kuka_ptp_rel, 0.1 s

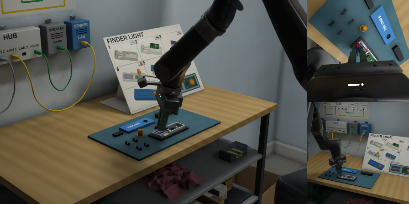R joints -30 47 89 -6 30 -38, 579 214 54, 24 8 -97, 93 -30 20, 9. Torso joints 452. Camera -533 878 602, 82 -47 -34, -50 -87 0

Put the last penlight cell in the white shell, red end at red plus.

PTP_REL {A1 0.54, A2 0.15, A3 -0.19, A4 0.39, A5 0.22, A6 -8.70}
GRIP(6.5)
